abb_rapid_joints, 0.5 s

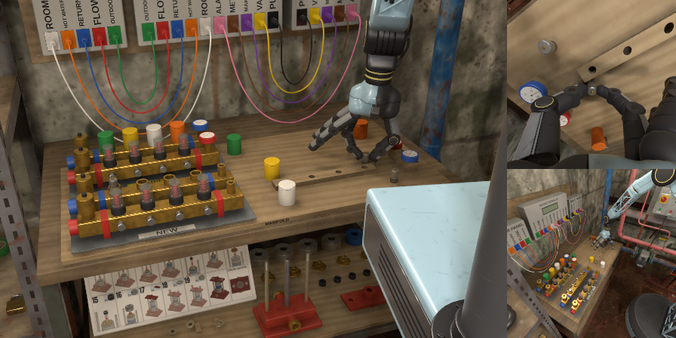R joints -9 55 -10 92 19 34 -84, 788 40 47, 2 5 -100, 33 94 5, 13, tips 0 -19 176, 30 123 158, 0 18 178, -30 123 158. Torso joints 589. Camera -328 396 630, 88 -7 -48, -9 -100 -2
MoveAbsJ [-8.8,55.0,-9.6,91.9,19.5,33.6,-83.5], vmax, fine, tool0;
g_MoveTo 13.2;
Set_thumb [0.0,-18.9,175.5];
Set_index [30.3,123.1,158.1];
Set_middle [0.0,17.6,177.8];
Set_ring [-30.3,123.0,158.4];
Set_torso [589.3];

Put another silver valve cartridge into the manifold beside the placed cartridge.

MoveAbsJ [-9.5,54.1,-9.8,92.4,19.3,34.0,-82.8], vmax, fine, tool0;
g_MoveTo 0.0;
Set_thumb [0.0,-9.3,172.1];
Set_index [30.3,107.7,168.9];
Set_middle [0.0,4.7,172.3];
Set_ring [-30.3,107.7,169.1];
